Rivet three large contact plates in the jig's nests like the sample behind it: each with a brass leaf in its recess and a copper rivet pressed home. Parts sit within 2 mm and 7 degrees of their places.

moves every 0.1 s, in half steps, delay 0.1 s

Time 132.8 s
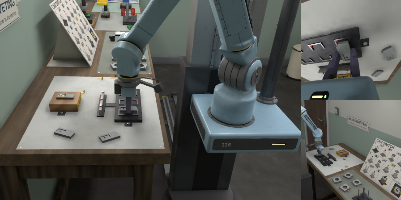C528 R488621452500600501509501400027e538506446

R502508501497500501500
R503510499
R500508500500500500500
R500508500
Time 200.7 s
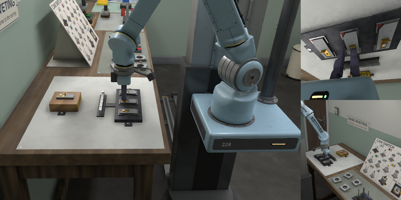C528 R482622473500600500508500400016e530505463

R498494499
R494478501
R485468505
R460474515
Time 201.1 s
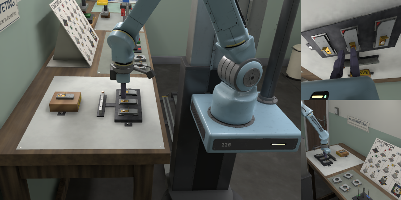C528 R482619473500600500508500400016e531505463

R437488524
R428498528
R436502526
R452506520
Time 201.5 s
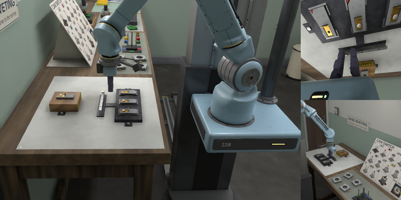C528 R469616478500600500508500400016e526507464

R471510512
R488508504
R494506501
hold
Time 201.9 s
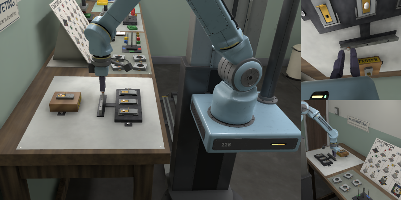C528 R463618481500600500508500400016e520511465

hold
hold
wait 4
R500504500500498500500
R500508500
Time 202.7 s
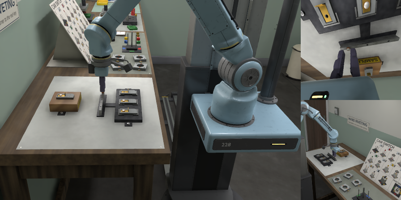C528 R463618481500600500508500400016e520511465

R500510500500498500500
R499510502
R501508503
R501506503
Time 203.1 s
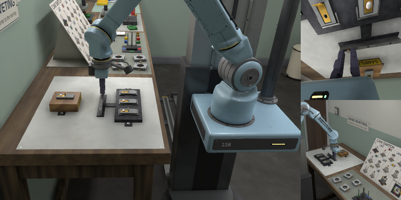C528 R463620481500600500510500400016e519512465

R501504503
hold
R500500500
R500500500500500500484
